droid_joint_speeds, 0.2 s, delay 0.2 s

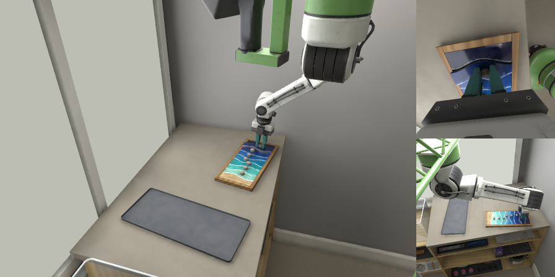R joints 86 74 -128 88 72 -49 -83, 671 -379 40, 6 2 -100, -99 -13 -6, 21. Torso joints 595. Base. Camera 145 760 802, 51 -70 -50, -82 -57 -4

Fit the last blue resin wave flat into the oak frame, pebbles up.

[-0.13, -0.02, 0.01, -0.14, 0.13, -0.11, -0.06, 0.88, 0.000, 0.000, 0.000, 0.00]
